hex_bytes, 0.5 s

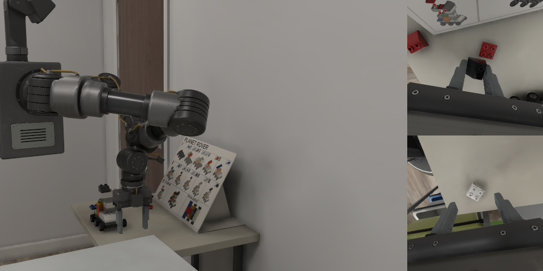R -212 499 1278, 0 100 0, 86 0 51, 71. L -238 520 1684, 7 100 0, 4 0 -100, 31. Base. Camera 571, 0 16 99, 100 -1 0

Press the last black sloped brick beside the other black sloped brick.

8008008008008008005B27A394E6FF7BA808C8CD1D800800800
